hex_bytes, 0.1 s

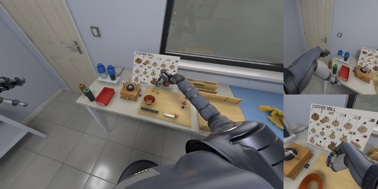R 124 529 576, -54 84 9, 15 0 99, 3, tips 15 34 124, 16 58 125, 7 45 63, -10 42 56, -22 42 51. L -470 271 251, 53 65 54, 50 28 -82, 96, tips 15 12 123, 21 -106 124, 4 -106 125, -13 -107 122, -28 -104 102. Base. Head -24 49. Camera 672, 0 75 66, 100 0 0

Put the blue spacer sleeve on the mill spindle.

9217FC83D8427FA798FFF800800800800800800800800800800800800800800800800800800800800800000800800800800800800800800800800800800800800800800800800800800
